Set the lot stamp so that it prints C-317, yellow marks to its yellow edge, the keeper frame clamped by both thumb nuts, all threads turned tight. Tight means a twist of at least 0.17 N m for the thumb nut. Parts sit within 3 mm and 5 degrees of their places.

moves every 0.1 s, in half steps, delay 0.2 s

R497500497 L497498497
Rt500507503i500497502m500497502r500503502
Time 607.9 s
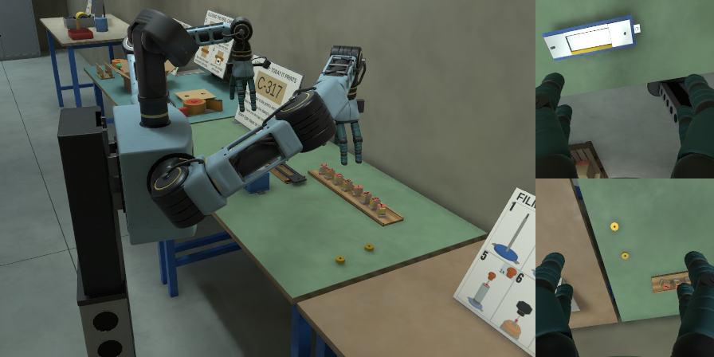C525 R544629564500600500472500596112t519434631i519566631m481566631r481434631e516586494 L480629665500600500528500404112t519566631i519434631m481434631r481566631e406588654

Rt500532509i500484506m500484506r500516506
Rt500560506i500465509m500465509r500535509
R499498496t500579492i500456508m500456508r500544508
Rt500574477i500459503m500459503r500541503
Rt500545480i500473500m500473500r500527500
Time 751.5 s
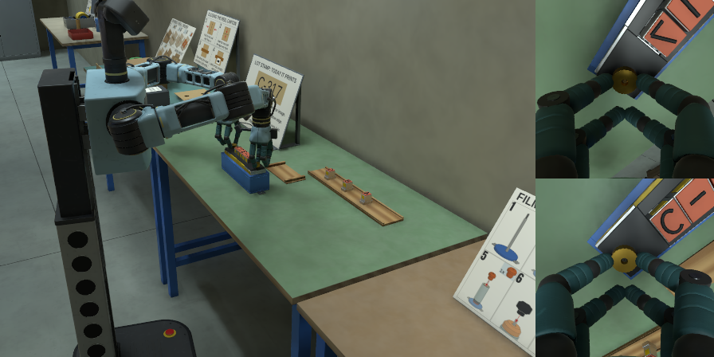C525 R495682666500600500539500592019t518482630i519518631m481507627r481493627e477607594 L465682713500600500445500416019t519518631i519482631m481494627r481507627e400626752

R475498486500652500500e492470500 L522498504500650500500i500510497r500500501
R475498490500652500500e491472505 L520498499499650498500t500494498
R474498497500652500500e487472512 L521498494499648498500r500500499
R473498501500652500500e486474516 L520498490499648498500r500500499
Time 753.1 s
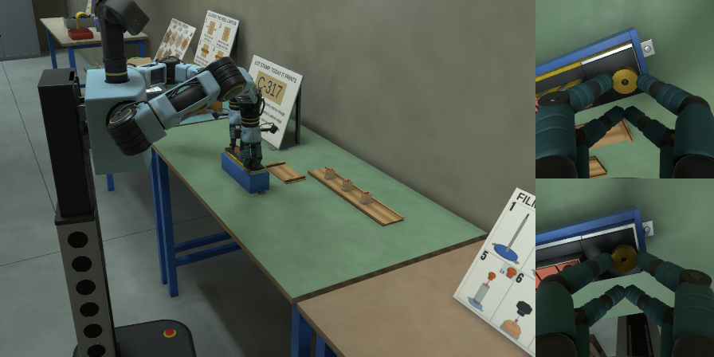C525 R486682667499600500524500403019t518482630i519518631m481507627r481493627e470594599 L474683711500600500488500599020t519518631i519482631m481492628r481508628e408626749

R498492494500486500500t500499500i500501500m500501500r500499500 L498494501500482500500t500501500i500499500
R500492492502458499500t500497500i500503500m500503500r500497500 L495494505500448500500t500503500i500497500m500497500r500503500
R503494487502428499500t500496500i500504500m500505500r500495500 L493494512500408500500t500505500i500495500m500495501r500505501
R506496484502406499500m500504500r500496500e516514481 L490496515500378500500t500505500i500495500m500489502r500511502e487496506
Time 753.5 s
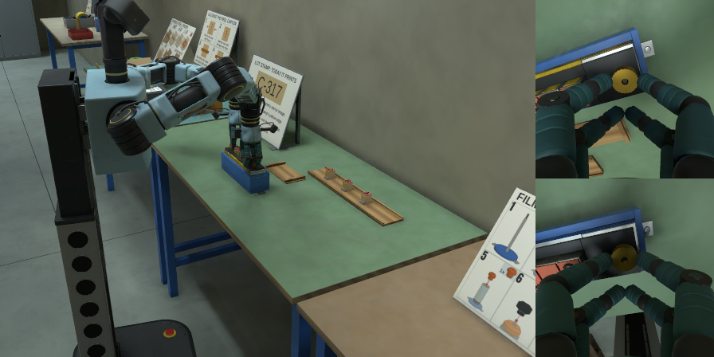C525 R486682667499600499528500404022t518481630i519519631m481508628r481493628e470594599 L474682711500600500483500599022t519519631i519481631m481492628r481508628e408626749

R510500483500396500500t500499500m500508501r500492501e516518481 L486498516500364500500t500502500i500498500m500489502r500511502e484494509
R512500484500392500500m500509502r500491502e514518484 L483498513500358500500m500490502r500510502
R513500488500390500500t500500501i500501500m500509503r500491503 L480498510500356500500
R513498488500390500500m500507503r500493503 L477498506500356500500
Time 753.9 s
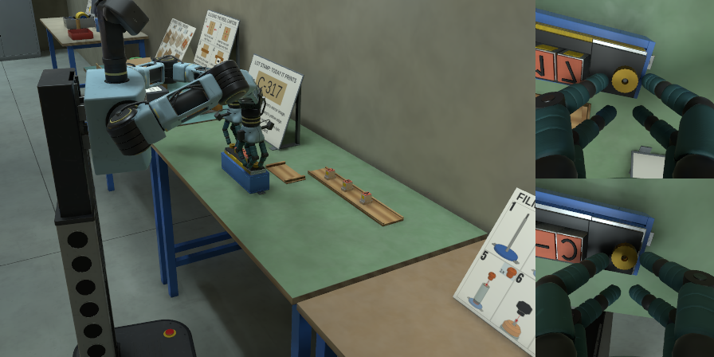C525 R487682665500600500569500428028t518478630i519522631m481514628r481487628e472595596 L473682714500600500429500571031t519524631i519477631m481482630r481518630e406625750

R514498490502390499500r500495502 L476498503500356500500
R517498493502390499500t500499500m500503501e512524490 L475500499500356500500m500499500r500501500
R517500495502390499500e510524493 L476498494500356500500
R516500500500390500500e506522500 L478498489501356502500
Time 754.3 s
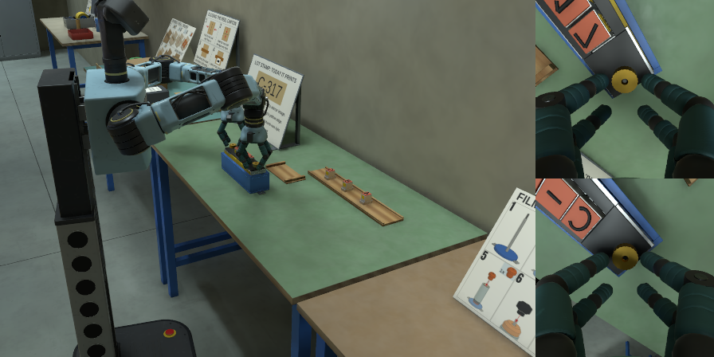C525 R489681663500600500598500478029t518478631i519523631m481521631r481479631e475599593 L469682715500600500400500502030t519523631i519477631m481478631r481522631e402625751

R515500502500390500500r500499500 L479498485501356502500
R516498504500390500500 L483498482501356502500
R514500506500390500500 L486500479500356500500
R513502509500390500500e503524510 L489502476500356500500e508500500
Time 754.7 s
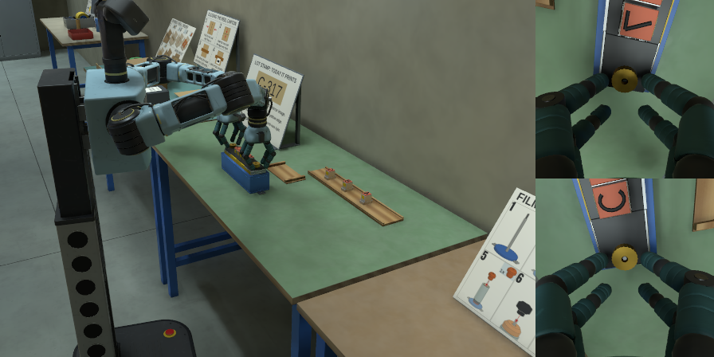C525 R492682664500600500593500536030t518477631i519523631m481523631r481477631e476602592 L466682714500600500427500432030t519523631i519477631m481477631r481523631e400625752

R509504510500396500500e501522512 L494502477500362500500e510498499
R506504507502422499500 L495502483500398500500
L497502488500438500500
hold
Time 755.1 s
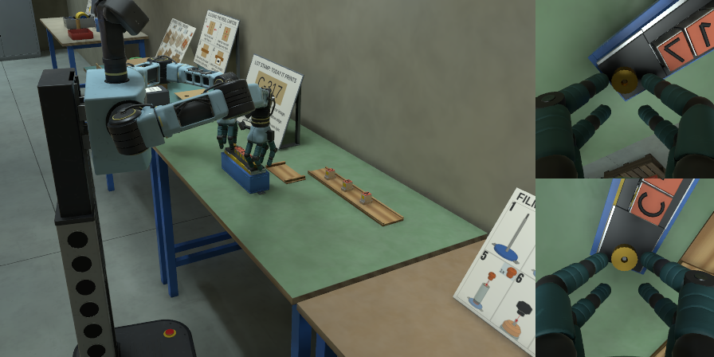C525 R494682665499600500559501581030t518477631i519523631m481523631r481477631e477606593 L465682711500600500493500400030t519523631i519477631m481477631r481523631e400626752

hold
L497498497
hold
hold
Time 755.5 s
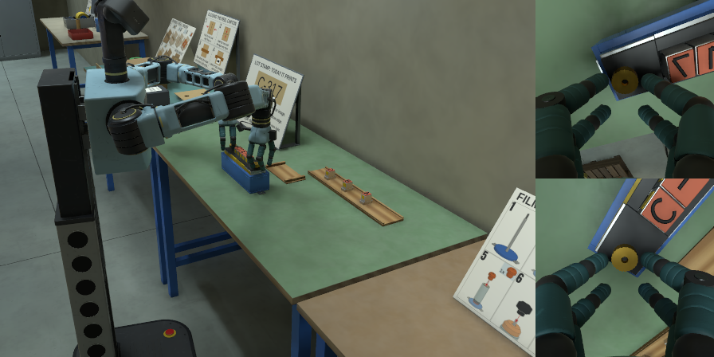C525 R495682666500600500547500588030t518477631i519523631m481523631r481477631e477607593 L465683710500600500512500401030t519523631i519477631m481477631r481523631e401626752

R498498499500502500500t500505500i500495500m500495500r500505500 L498498499500502500500t500495500i500506500m500504500r500496500
R498498499500504500500 L498498499500504500500
R498498499500506500500t500505500i500494500m500495500r500505500 L498498499500506500500t500495500i500506500m500504500r500496500
R497498497500506500500t501502499i500497499m500497499r500503499 L498498499500508500500t500496500m500504500r500496500
R497498497500508500500t501505498i500493497m500494497r500506497 L498498499502510499500t500497499i500506498m500503499r500497499
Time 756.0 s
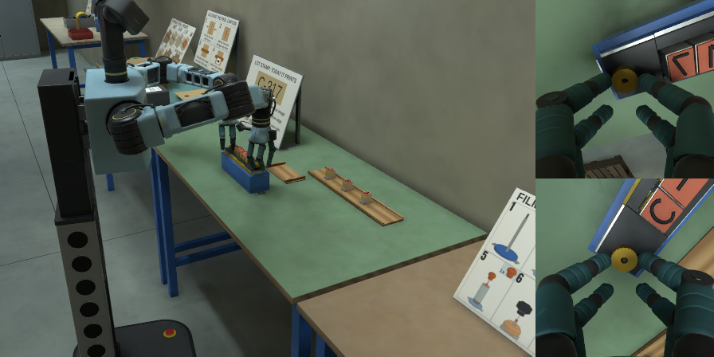C525 R495682666500600500548500588023t518480631i519520631m481519631r481481631e477607594 L464682710500600500511500401023t519519631i519481631m481480631r481520631e400626752

R496498495500516500500t500508497i500488496m500489496r500511496 L498500501502518499500t500495498i500511496m500508498r500492498
R493498491500544500500t500508497i500487495m500489496r500511496 L500500506500552500500t500492497i500515494m500510496r500490496
R490498488500574500500t500509497e497484497 L501498512500592500500i500514495
R486498487500598500500i500487496 L505498517500626500500t500491497i500515494m500507497r500493497
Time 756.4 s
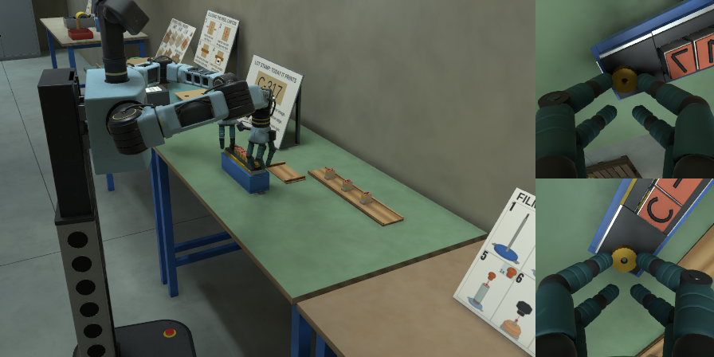C525 R495682666499600500553500585020t519481631i519518631m481511629r481488628e477607593 L464682710500600500504500400020t519518631i519482631m481486630r481514630e400626752

R484498486500610500500 L509498518500642500500i500515495m500504499r500496499
R480498489500616500500 L513498515500648500500
R481498491500618500500e494478502 L516498514500650500500r500499500e508496500
R479498493500618500500e491476507 L519498509499652498500e512494497
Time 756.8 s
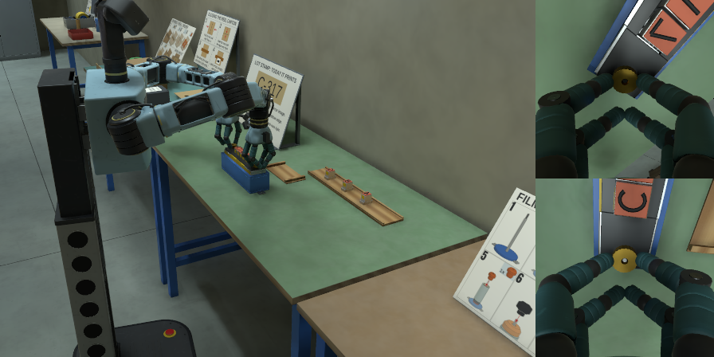C525 R493682664500600500587500549020t518482630i519518631m481507627r481493627e477604593 L465683713500600500444500417019t519518631i519482631m481493627r481507627e400626752

R479498498500618500500e488476510 L520498505499652498500e515494494
R479498500500618500500e487478514 L521498500499652498500t500492498i500513495m500501500
R480498503500618500500e486478516 L522498496500652500500m500499500r500501500
R481498505500618500500 L522498490500652500500
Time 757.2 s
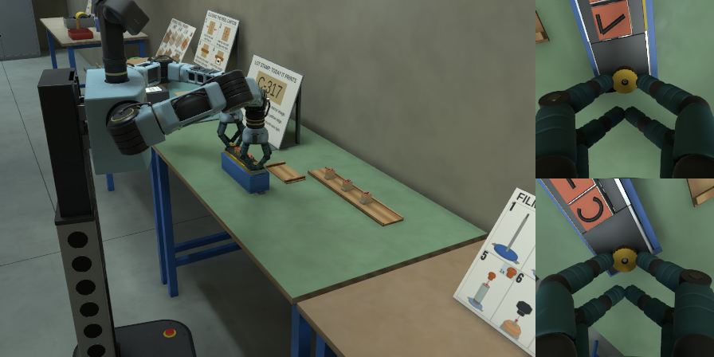C525 R490682663500600500599500488020t518482630i519518631m481507627r481493627e476600593 L468683715500600500401500483019t519518631i519482631m481493627r481507627e401625752

R482498509500618500500 L519498486500652500500t500493498i500512496
R484498511500618500500 L516498483500652500500m500499501r500501501
R487498512500614500500e482484526 L513498480499644498500i500511496
R490498509500584500500t500507498i501486495 L508498483501608498500
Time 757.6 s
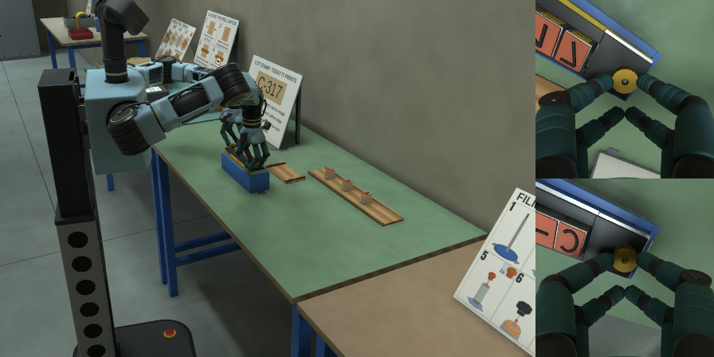C525 R487682665500600500573500432020t519483630i519518631m481507627r481493627e473597595 L472683714500600499420500560019t519518631i519482631m481492627r481508627e404625751

Lm500499500r500501500
Lt500494498r500501500
L499498496500510500500i500510497m500498500
hold
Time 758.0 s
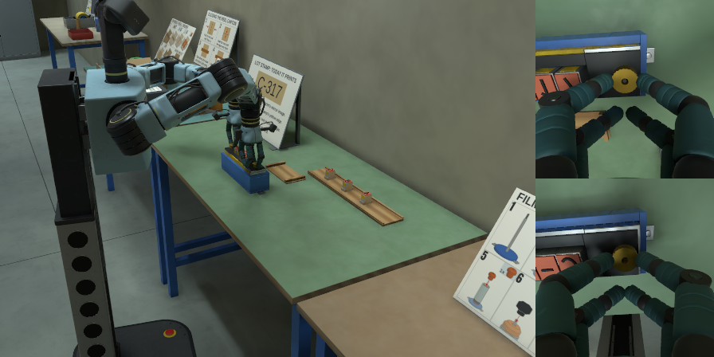C525 R486682666500600500538500407020t518483630i519518631m481507627r481493627e471595598 L474683712500600500463500593020t519518631i519482631m481491628r481509628e407626750

Li500511496m500500501
Lt499493498i500512496m500501500r500499500
Rt500505499i501489496 Lt500495499i500509497
R499496496502494499500t500502500i500496499m500499500r500501500 L498496499500494500500t500498499i500503499m500500499
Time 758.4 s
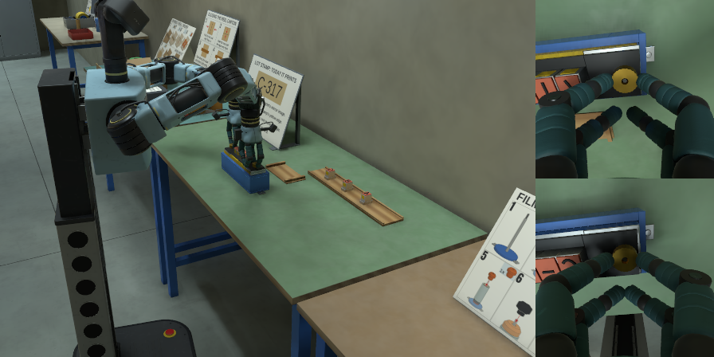C525 R486682666500600500537500407020t518483630i519518631m481507627r481493627e471595598 L474683712500600500465500594020t519518631i519482631m481490629r481510628e407626750

R498494494502482499500t500499500i500501500m500501500r500499500 L496494501500482500500t500501500i500499500m500498500r500502500
R503494489500442500500t500497500i500503500m500503500r500497500 L493494506500448500500t500503500i500497500m500496500r500504500
R508494483500400500500t500496499i500504499m500505500r500495500e515516479 L488494510500410500500t500505500i500495500m500494501r500506501
R514496482500366500500e520524476 L485496513500382500500e488494508
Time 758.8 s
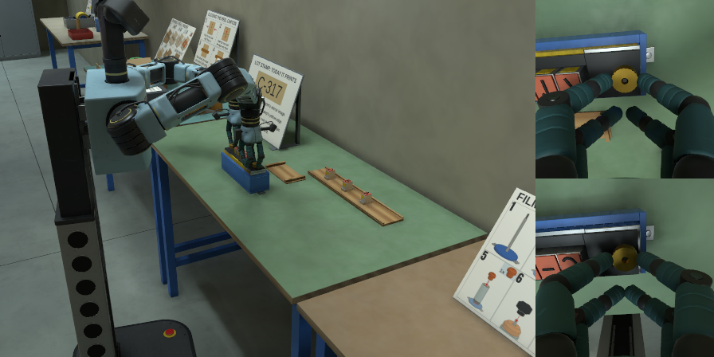C525 R486682666500600500541500409022t518481631i519520632m481507627r481492627e471594598 L474682712500600500460500592022t519519631i519481632m481490628r481510628e407626750

R518498483500348500500t500499500i500502500m500506501r500494501e520528474 L482498511500368500500t500502500m500495501r500505501
R521500486500342500500t500499500m500508502r500492502e519534480 L482498509500362500500m500494501r500506501
R525500491500340500500t500499501m500509503r500492503e517536485 L479498506501360502500m500494502r500507502
R524500496500340500500m500508503r500493503e514536492 L477498500501360502500m500495502r500506502
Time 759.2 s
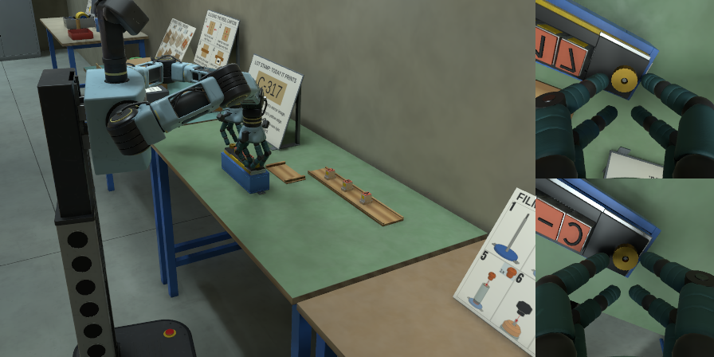C525 R488681664500600500589500455029t518478630i519523631m481513628r481487628e474597594 L471682714500600500415501553031t519523631i519477632m481484629r481515629e404625751

R523500502500340500500r500495502e511536495 L477498498500360500500m500496501
R522500506502338499500m500503501r500496501e509536504 L475498492500358500500i500501500r500503501
R520500511500338500500m500502501e505536511 L476500490500358500500
R515502517500338500500e502536516 L479502485500358500500
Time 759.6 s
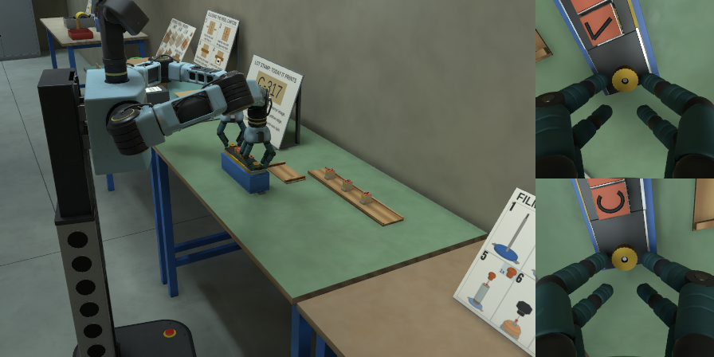C525 R492682664500600500592500538030t518477631i519523631m481521631r481479631e476602592 L468682715500600500402500482031t519523631i519476632m481478631r481521631e401625752

R511506518500346500500e500532521 L483506484500366500500
R506506515500386500500 L488504487500402500500
L493502490500442500500
hold
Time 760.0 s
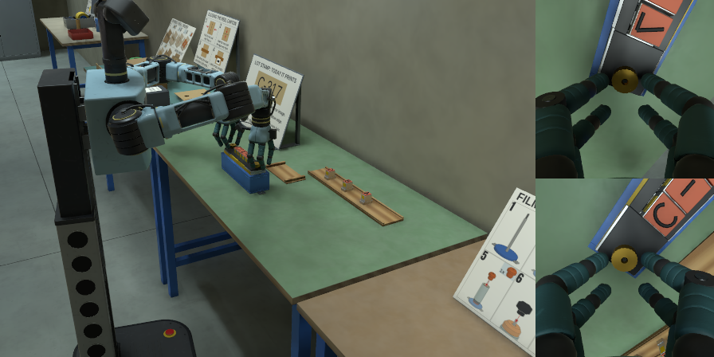C525 R495682666500600499533501594030t518477631i519523631m481523631r481477631e477607594 L465682713500600500440500420030t519523631i519477632m481477631r481523631e399625752

hold
hold
hold
Rt500505500i500495500m500494500r500504501 L498498499t500495500i500506500m500504501r500494500
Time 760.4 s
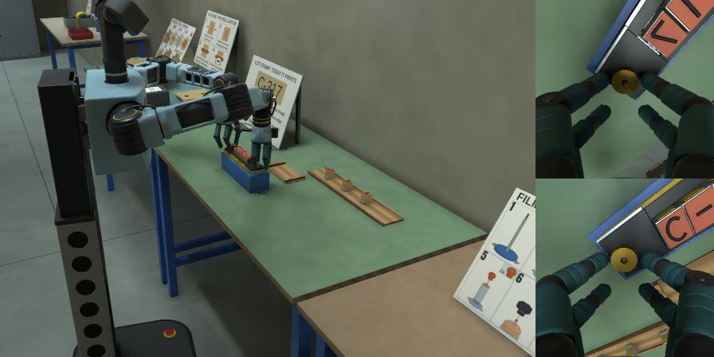C525 R495682667500600499514501599030t518477631i519523631m481523631r481477631e477609595 L465683712500600500454500411030t519523631i519477632m481477631r481523631e399625752

hold
Rt500505500i500494500m500494500r500504500 Lt500495500i500506500m500504500
Rt500501500i500494500m500494500r500506500 Lt500495500m500506500r500494500
Ri500497500m500494500r500506500 Lt499500500i500501499m500506500r500494500
Ri500500499m500494500
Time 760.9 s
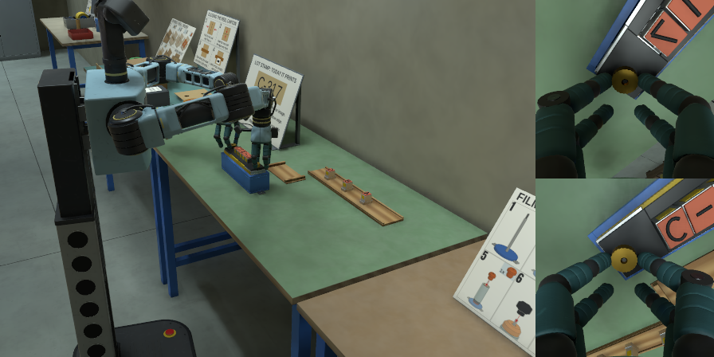C525 R495682667500600499514501599023t518481631i519519631m481518631r481480631e477609595 L465683712500600500454500411022t519519631i519481632m481481631r481518631e399625752

Rm500494500r500506500 Lm500506500r500494500
Rm500494500r500506500 Lm500506500r500494500
Rm500494500r500506500 Lm500506500r500494500
Rm500494500r500506500 Lm500506500r500494500
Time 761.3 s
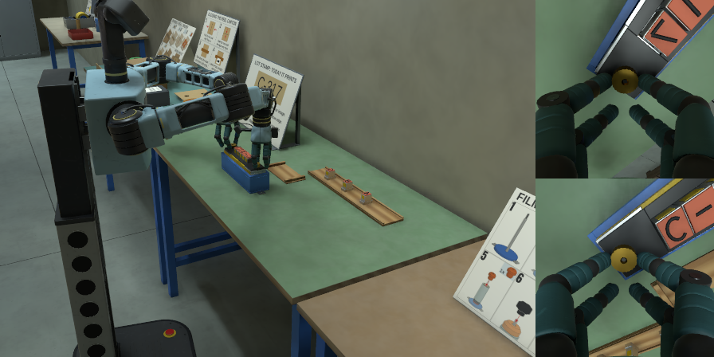C525 R495682667500600499514501599023t518480632i519519631m481511631r481486631e477609595 L465683713500600500454500411023t518520631i519481631m481486631r481512631e399625752

Rr500506500 Lt500499500r500498500
Rt500510496i500486495m500487493r500513493 Lt501489496i500516494m500514493r500486493
Rt500520491i500472487m500474482r500526483 Lt501480491i500529485m500526482r500474482
Rt500527487i500463479m500465472r500534473 Lt500474486i500538477m500534473r500466473
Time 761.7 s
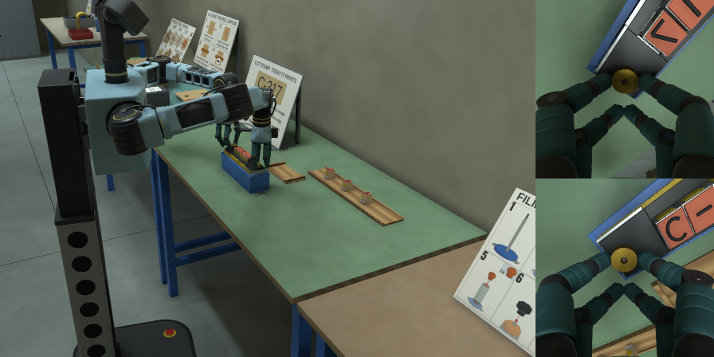C525 R495682667500600499514501599023t518480631i519519631m481506632r481493632e477609595 L465683713500600500454500411022t518519631i519481631m481493632r481507632e399625752

R499498496500506500500t500525488 L499498498500506500500t500475488m500532475
R495500491500540500500m500467474 L503500503500538500500t500476488m500532475
R493502483502580499500i500465478 L506502507500578500500
R490502480502614499500e503484487 L511502509500610500500
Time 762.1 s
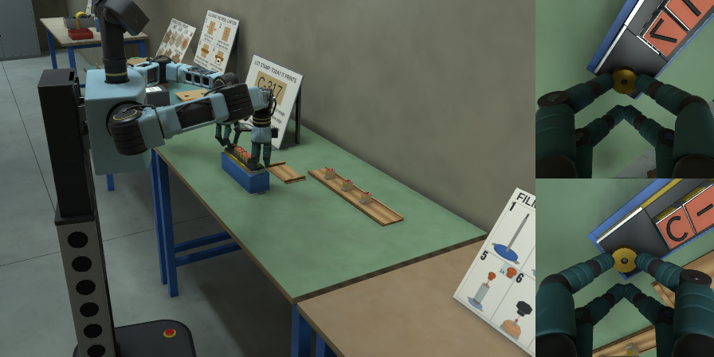C525 R495683667500600499516501599018t518483630i519517630m481504630r481494630e477609595 L465683713500600500453500412018t518516630i519483630m481495630r481504630e399625752

R486502479500632500500e499478490 L515500508500626500500
R482502480500638500500e498476492 L517500508500630500500
R481500483500640500500e496476495 L519500503500632500500
R478500487500640500500e493474498 L518500499500634500500
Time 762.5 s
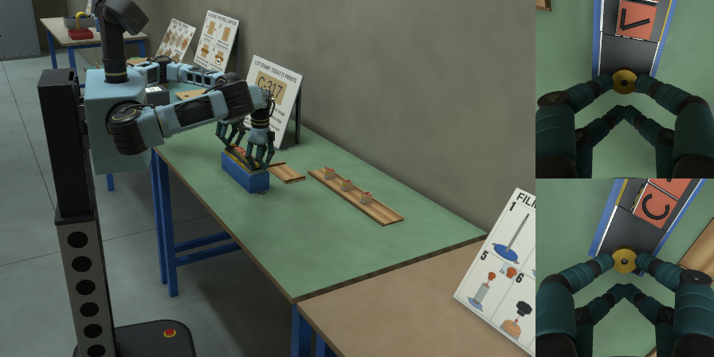C525 R494683665500600500567500574017t518483630i519517630m481504630r481494630e477607593 L467683714500600500414500450017t519516630i519483631m481495630r481504630e400626752

R478500489500634500500e492476502 L520500497500628500500
R483500492500600500500e493482504 L513500494500596500500
R488500495500560500500
L503500495502526499500
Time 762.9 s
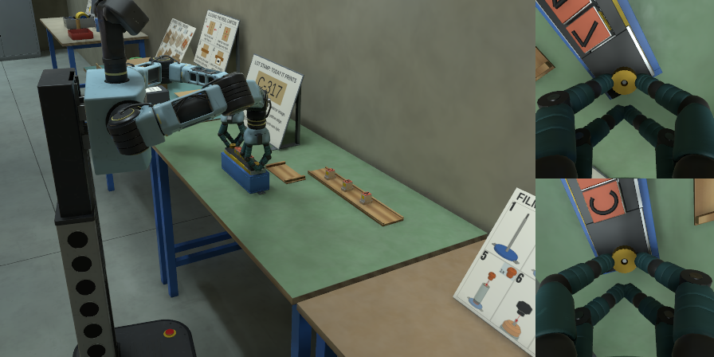C525 R491683663500600500599500512017t517483630i519517630m481504630r481494630e476602592 L470683715500600500401500516017t519516630i519483630m481495630r481504630e402626751

hold
L499500496
hold
R497500497500506500500 L499500496500506500500
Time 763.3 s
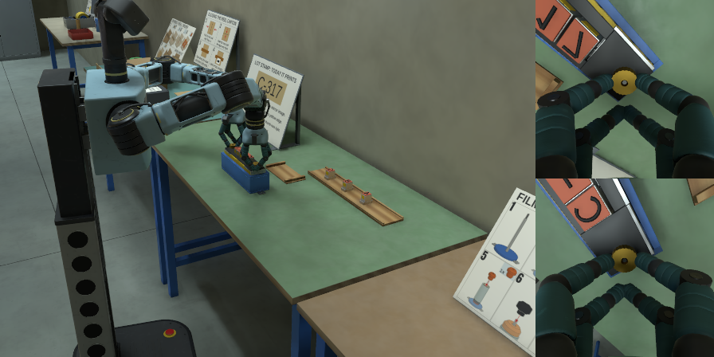C525 R490683663500600500600500494018t517483630i519517630m481504630r481494630e476601592 L471683715500600500405500532017t520516630i519483630m481495630r481504630e403626751

R495502497500526500500 L503500495500526500500i501537478
R491502498501548502500 L505502495500546500500i501537477
R491502498501546502500 L504502493500546500500i502537477
Li502537477
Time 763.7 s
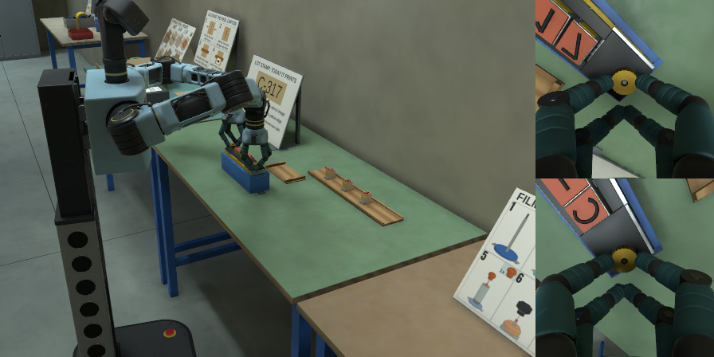C525 R490683663500600500599500488018t517483630i519517630m481504630r481494630e476601593 L471683715500600500407500538018t520516630i519483631m481495630r481504630e403626751

R496500499500516500500i499464478 L502500499t498477489i502537477
R499500502 Li502536478
Li502536478
Li502536478
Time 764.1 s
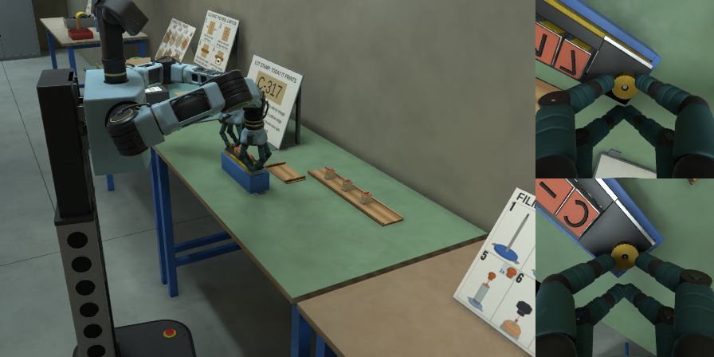C525 R489683663500600500596500471016t518484630i519517630m481504630r481494630e475600593 L471683714500600500415500553016t519516630i519484630m481495630r481504630e404626751

Rt501517493i499471485m500474482r500526483 Lt500482493i502529485m500526483r500474483
Rt500506498i500490496m500490495r500510495 Lt500494498i501510496m500509495r500490495
Rt500499500i500501500m500501500r500499500 Lt500501500i500499500m500499500r500501500
Rt500497500i500503500m500503500r500497500 Lt500503500i500497500m500497500r500503500
Rt500495500i500504500m500505500r500495500 Lt500504500i500495500m500496500r500505500
Rt501487501i500512500m500520500r500482500 Lt499512500i500488500m500482500r500519500
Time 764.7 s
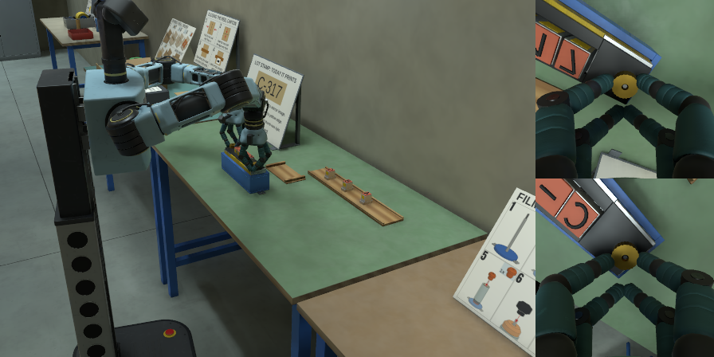C525 R489683663500600500596500471020t518483630i519519630m481506631r481493631e475600593 L471683714500600500415500553020t519518630i519482630m481493631r481506631e404626751

Rt501487501i500513500 Lt499514500i500486500
Rt501494501i500514500 Lt499511501i500486501r500515501
Rt500500501i500503501r500493500 Lt500500501i500488501m500493500r500508500
Rt500503500i500496500m500503500 Lt500495501
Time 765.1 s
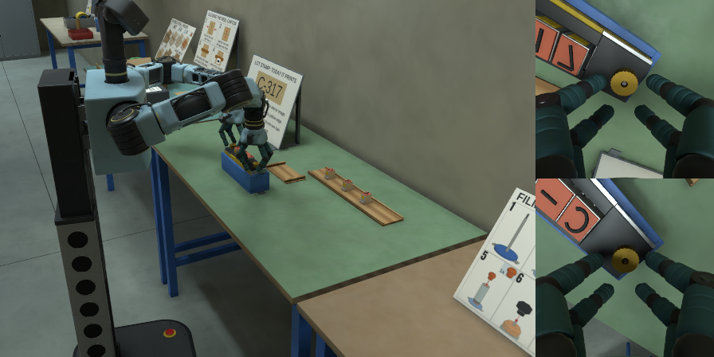C525 R489683664500600500596500471042t518471631i519529631m481522631r481478631e475600593 L472683715500600500415500553042t518530630i519473630m481478631r481521631e404626751

hold
Ri500495500
R499498496 L499498498i500499501
R499486496 L499486498i500500501
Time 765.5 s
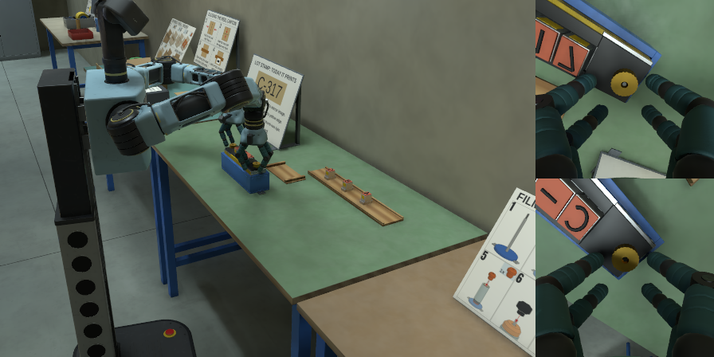C525 R489683663500600500596500471039t519473631i519528631m481526631r481474631e475600593 L472683714500600500415500553046t518527631i519465631m481474631r481526631e404626751

R499470496 L498470499i500501501
R500440492e493470490 L497440503i500505500
R502414483e491456475 L493414512i500508499
R509394456e491444453 L487394537
R516386431 L480386564i500505500
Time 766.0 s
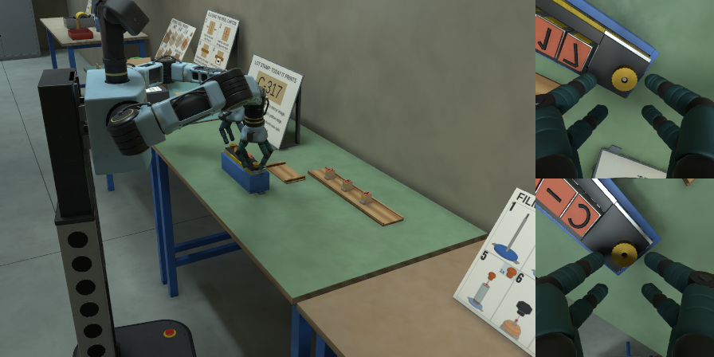C525 R489680663500600500596500471037t519473631i519526631m481526631r481474631e475598592 L472680715500600500415500553045t518527631i519466632m481474631r481527631e404625751

R523396404 L475396588
R526412393 L470412602
R521440405 L473440590
R517464427498500501500 L478464570502500501500
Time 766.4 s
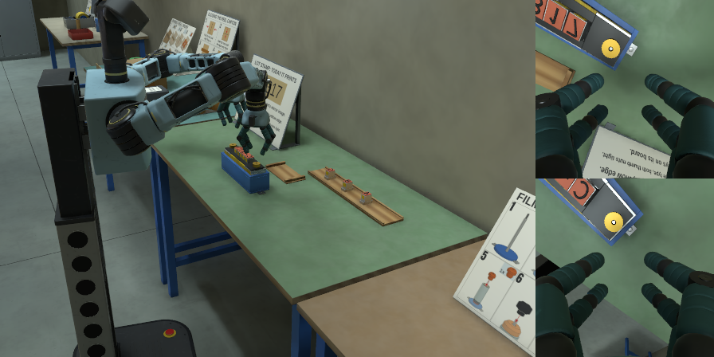C525 R492663655500600501596500471037t519473631i519526631m481526631r481474631e474589582 L469663723501600500415501553038t518527631i519473631m481474631r481527631e399620752

R510484454 L486484541
hold
hold
L498498501
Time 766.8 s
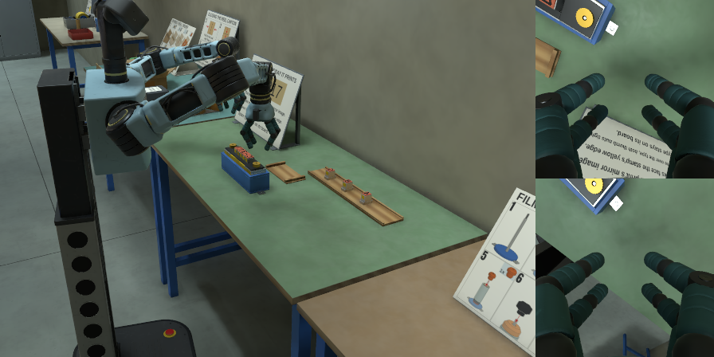C525 R495656643500600501596500471037t519473631i519526631m481526631r481474631e473587570 L466656735500600500415500553038t518527631i519473631m481474631r481527631e394619753

hold
hold
hold
hold
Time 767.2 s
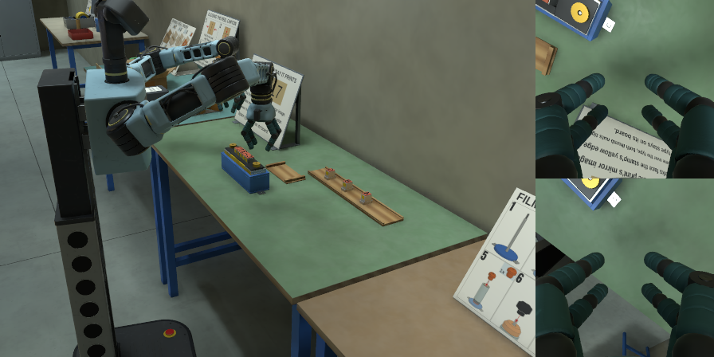C525 R495656642500600500596500471037t519473631i519526631m481526631r481474631e473587569 L466656736500600500415500553038t518527631i519473631m481474631r481527631e393619753

hold
hold
hold
hold
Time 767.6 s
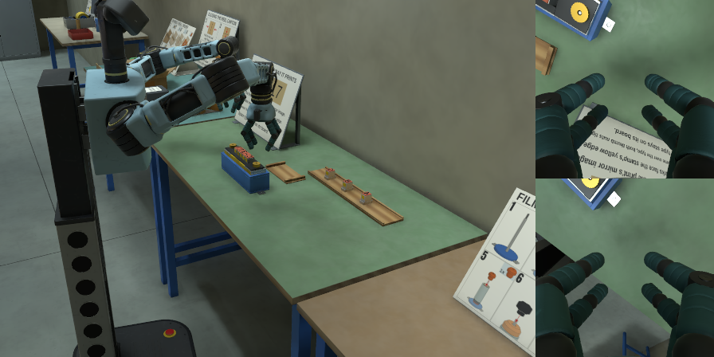C525 R495656642500600500596500471037t519473631i519526631m481526631r481474631e473587569 L466656736500600500415500553038t518527631i519473631m481474631r481527631e393619753

hold
hold
hold
hold
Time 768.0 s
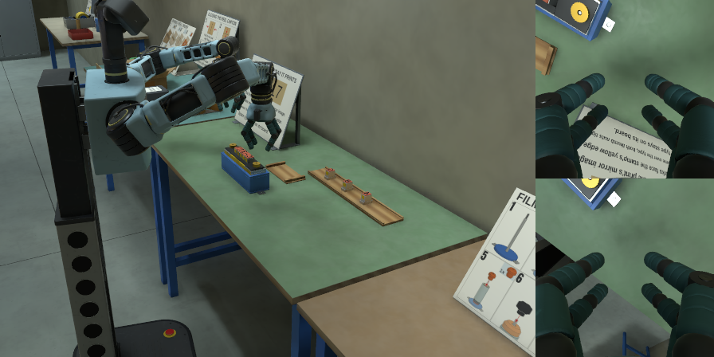C525 R495656642500600500596500471037t519473631i519526631m481526631r481474631e473587569 L466656736500600500415500553038t518527631i519473631m481474631r481527631e393619753

done
